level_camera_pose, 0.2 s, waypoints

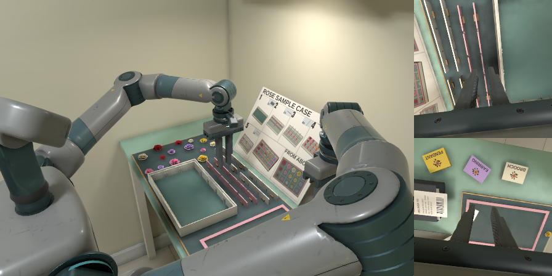R 264 554 583, 0 100 1, -89 0 -46, 34. L 32 614 915, 0 100 0, -89 0 -46, 22. Base. Camera 727, -2 49 87, 100 5 0
R566639396500600501411500454034 L508654479500600500411500454022 B500500500

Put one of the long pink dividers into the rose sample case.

R566639396500600500412500453034 L508662479500600499411499455022
